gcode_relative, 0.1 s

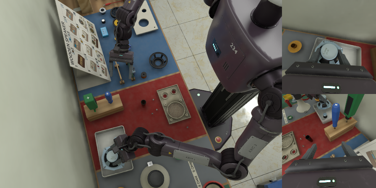R 487 -199 147, 30 64 -71, 90 -43 0, 85. L 628 163 89, 66 7 -74, 11 -99 0, 56. Base. Camera 513 323 1149, -9 -36 -93, -96 29 -3

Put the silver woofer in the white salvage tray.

T2 G91 G1 X0.1 Y0.0 Z-9.1 A0.0 B0.0 C0.0 S42.4
